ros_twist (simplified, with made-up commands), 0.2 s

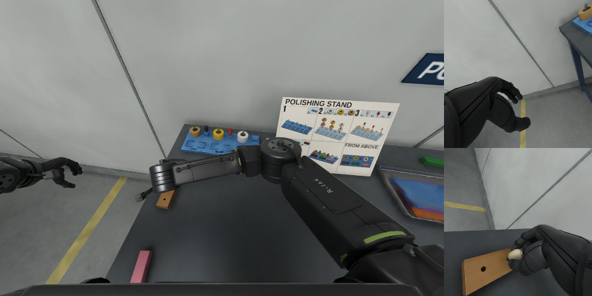R 405 206 51, 0 0 -100, 86 51 0, 12, tips 13 27 104, 20 52 105, 6 52 104, -8 33 49, -18 34 44. L 373 471 142, 0 0 -100, -95 -32 0, 35, tips 12 -15 104, 20 -63 105, 5 -63 105, -8 -34 56, -18 -33 50. Base. Head 0 48. Camera 131 3 558, 67 0 -74, 0 -100 0

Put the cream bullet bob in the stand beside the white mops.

right_twist: {linear: {x: 0.000, y: -0.005, z: 0.031}, angular: {x: 0.00, y: 0.00, z: 0.00}}
right_gripper: {position: 0.000}
right_thumb: {thumb_x: 0.000, thumb_y: 0.000, thumb_z: 0.000}
right_index: {index_x: 0.000, index_y: 0.000, index_z: 0.000}
right_middle: {middle_x: 0.000, middle_y: 0.000, middle_z: 0.000}
right_ring: {ring_x: 0.000, ring_y: 0.005, ring_z: -0.008}
right_little: {little_x: -0.001, little_y: 0.004, little_z: -0.008}
left_twist: {linear: {x: 0.000, y: 0.000, z: 0.000}, angular: {x: 0.00, y: 0.00, z: 0.00}}
left_gripper: {position: 0.035}
left_thumb: {thumb_x: 0.000, thumb_y: 0.000, thumb_z: 0.000}
left_index: {index_x: 0.000, index_y: 0.000, index_z: 0.000}
left_middle: {middle_x: 0.000, middle_y: 0.000, middle_z: 0.000}
left_ring: {ring_x: 0.000, ring_y: 0.000, ring_z: 0.000}
left_little: {little_x: 0.000, little_y: 0.000, little_z: 0.000}
cmd_vel: {linear: {x: 0.000, y: 0.000}, angular: {z: 0.00}}
head: {pan: 0.00, tilt: 0.00}
